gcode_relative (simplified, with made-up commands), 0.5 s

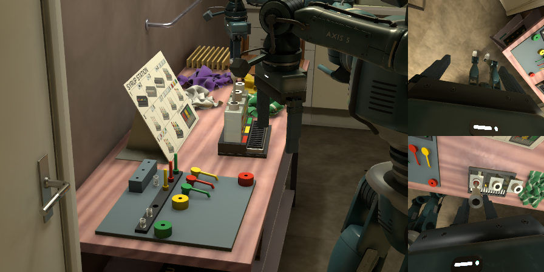R 173 -662 312, 0 1 -100, -14 -99 -1, 31. L 436 202 438, 0 0 -100, 0 -100 0, 110. Base. Camera 909 1178 884, -30 -87 -39, -95 33 0

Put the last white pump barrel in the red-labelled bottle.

T1 G91 G1 X0.0 Y1.0 Z-82.7 A0.0 B0.0 C0.0 S21.7
